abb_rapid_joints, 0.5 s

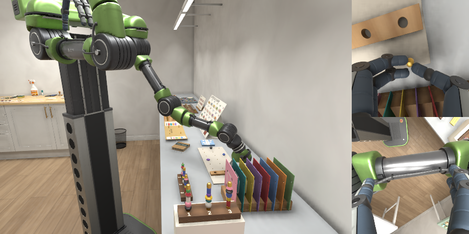R joints -2 78 129 -2 113 1, 268 -211 1560, 0 0 -100, 100 0 0, 126, tips 0 -75 146, 12 74 147, -12 74 147. L joints 3 30 51 -17 -44 -152, 702 275 882, 0 0 -100, 93 37 0, 3, tips 0 10 129, 12 -12 131, -12 -8 130. Torso joints 762. Base. Camera 983 -590 1437, -59 76 -27, 79 61 -1
T_ROB_R: MoveAbsJ [-2.1,77.9,129.2,-1.6,113.0,1.0], vmax, fine, tool0;
T_ROB_R: g_MoveTo 126.1;
T_ROB_R: Set_thumb [0.0,-74.8,145.6];
T_ROB_R: Set_index [11.5,73.6,146.7];
T_ROB_R: Set_middle [-11.5,73.6,146.7];
T_ROB_L: MoveAbsJ [3.0,30.2,50.7,-17.4,-43.8,-152.3], vmax, fine, tool0;
T_ROB_L: g_MoveTo 3.2;
T_ROB_L: Set_thumb [0.0,10.2,129.3];
T_ROB_L: Set_index [11.5,-12.2,131.3];
T_ROB_L: Set_middle [-11.5,-8.1,129.9];
Set_torso [762.0];
Set_base [0.0,0.0,0.0];

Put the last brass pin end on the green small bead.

T_ROB_L: MoveAbsJ [-4.5,14.9,83.9,-22.0,-64.8,-144.5], vmax, fine, tool0;
T_ROB_L: g_MoveTo 1.0;
T_ROB_L: Set_thumb [0.0,9.0,128.9];
T_ROB_L: Set_index [11.5,-9.6,130.1];
T_ROB_L: Set_middle [-11.5,-8.5,129.8];
Set_base [0.1,0.0,0.0];
